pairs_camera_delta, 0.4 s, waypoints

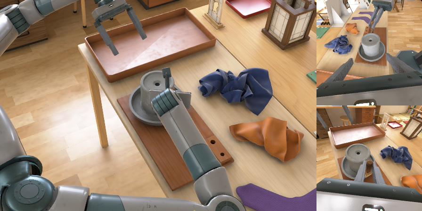R 47 -40 1282, 9 -14 99, 99 9 -8, 22. L -108 -232 1405, 50 85 14, -73 51 -46, 128. Camera 1115, 0 -66 -75

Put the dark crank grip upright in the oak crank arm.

R: position x=+0 y=+6 z=+7 rotation rx=+0.3 ry=-0.2 rz=+0.2 grip=-14
